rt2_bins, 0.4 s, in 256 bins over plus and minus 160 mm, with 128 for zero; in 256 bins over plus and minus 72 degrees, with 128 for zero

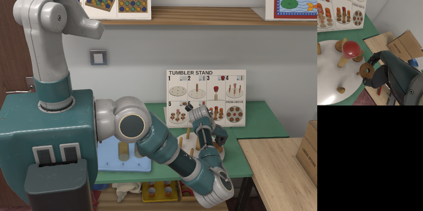R 360 -559 1009, -3 0 -100, 31 -95 -1, 50, tips 15 14 124, 24 78 125, 6 79 125, -10 43 56, -22 42 51. Base. Camera -535 -111 1867, 81 -18 -56, -19 -98 4

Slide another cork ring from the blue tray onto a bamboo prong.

0 128 128 111 128 128 128 162 128 128 128 128 128 128 128 128 128 128 128 128 128 128 128 128 128 128
